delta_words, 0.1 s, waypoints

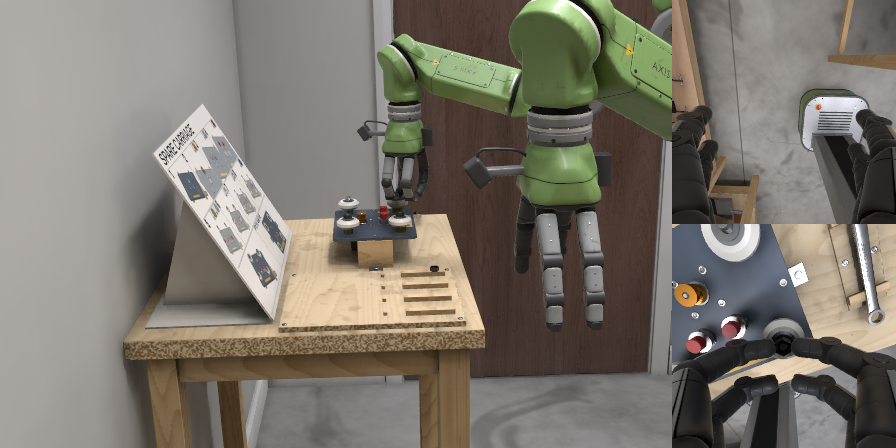R 109 435 1519, 0 100 -1, 39 0 92, 11, tips 18 -14 131, 18 14 131, -18 14 131, -18 -13 131. L 203 326 800, 0 100 0, 1 0 100, 126, tips 18 74 147, 18 -74 147, -18 -74 147, -18 74 147. Base. Camera 1336, -1 30 95, 100 5 0

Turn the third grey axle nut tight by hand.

R left 6 near 7 cw 29 close 11t500506496i500490494m500490494r500510494 L right 0 B500500500
